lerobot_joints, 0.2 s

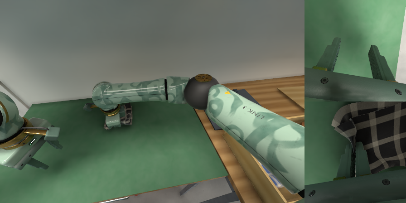R joints 92 -5 -97 71 103 -93 12, 515 89 23, 14 2 -99, 99 6 14, 4. L joints 90 68 -81 136 123 -113 -8, 369 269 112, 1 1 -100, -93 37 0, 49. Torso joints 257. Base. Head -10 46. Camera 180 -14 492, 68 -12 -72, -17 -98 0
{"right_j1.pos": 91.5, "right_j2.pos": -5.0, "right_j3.pos": -97.3, "right_j4.pos": 70.5, "right_j5.pos": 103.1, "right_j6.pos": -93.0, "right_j7.pos": 12.4, "right_grip.pos": 4, "left_j1.pos": 90.2, "left_j2.pos": 68.5, "left_j3.pos": -81.0, "left_j4.pos": 136.0, "left_j5.pos": 122.7, "left_j6.pos": -112.8, "left_j7.pos": -7.6, "left_grip.pos": 44, "t1.pos": 256.5, "forward.pos": 0.0, "left.pos": 0.0, "turn_left.pos": 0.0, "pan.pos": -10.1, "tilt.pos": 45.9}

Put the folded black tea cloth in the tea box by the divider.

{"right_j1.pos": 92.7, "right_j2.pos": -5.1, "right_j3.pos": -96.6, "right_j4.pos": 70.0, "right_j5.pos": 105.4, "right_j6.pos": -94.5, "right_j7.pos": 12.5, "right_grip.pos": 0, "left_j1.pos": 90.2, "left_j2.pos": 68.5, "left_j3.pos": -81.0, "left_j4.pos": 136.1, "left_j5.pos": 122.8, "left_j6.pos": -112.8, "left_j7.pos": -7.5, "left_grip.pos": 44, "t1.pos": 256.5, "forward.pos": 0.0, "left.pos": 0.1, "turn_left.pos": 0.0, "pan.pos": -10.1, "tilt.pos": 45.9}
